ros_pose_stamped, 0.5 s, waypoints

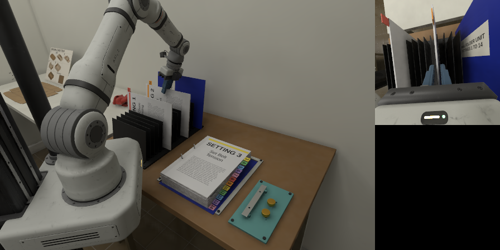R 284 576 199, -38 12 -92, 72 66 -22, 14. Base. Camera 275 -510 609, 8 87 -49, 99 -14 -8
pose: {position: {x: 0.2837, y: 0.5765, z: 0.1994}, orientation: {x: -0.413, y: -0.888, z: 0.029, w: 0.203}}
gripper: {position: 0.0144}
base: {forward: 0.0000, left: 0.0000, turn_left: 0.000}

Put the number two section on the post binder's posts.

pose: {position: {x: 0.2837, y: 0.5764, z: 0.1991}, orientation: {x: -0.413, y: -0.888, z: 0.028, w: 0.199}}
gripper: {position: 0.0004}
base: {forward: -0.0001, left: 0.0000, turn_left: 0.000}
